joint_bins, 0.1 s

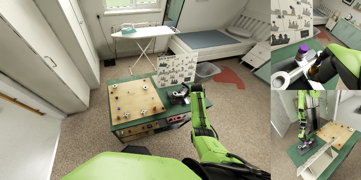R joints 24 23 75 -69 48, 603 -401 88, 9 8 -99, 65 -76 0, 12, tips 13 28 125, 17 65 126, 7 44 70, -10 42 61. Torso joints 786. Base. Camera 124 6 734, 60 5 -80, 9 -100 0

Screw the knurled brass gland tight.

128 128 128 128 128 36 128 126 128 128 130 128 128 128 128 128 128 128 128 128 128 128
